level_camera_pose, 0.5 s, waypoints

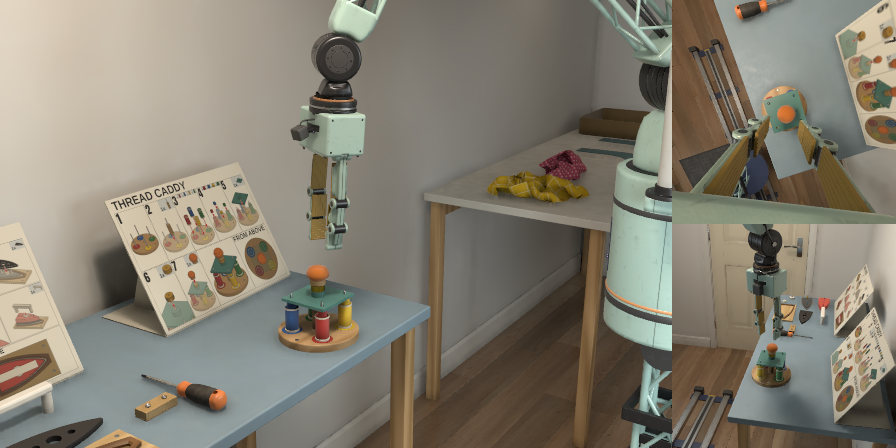R -24 494 1565, -7 100 -1, -47 -2 88, 58. Base. Camera 713, 0 29 96, 100 1 0
R494624641493600499453498588058 B500500500

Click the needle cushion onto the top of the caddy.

R507615643483598498453494588058
